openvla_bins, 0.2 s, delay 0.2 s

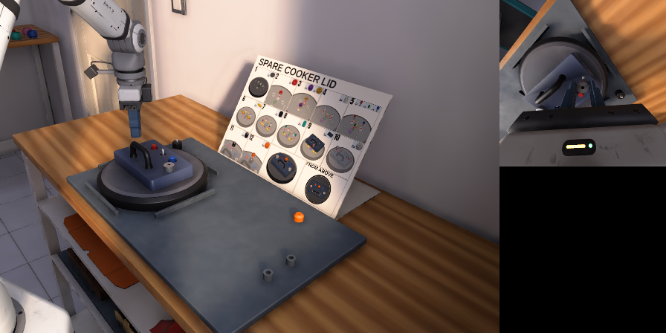R -281 -91 1033, -4 87 48, -13 -48 87, 24. Base. Camera 557, 3 -87 -48

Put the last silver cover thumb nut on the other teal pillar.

128 129 129 128 128 128 1 128 128 128
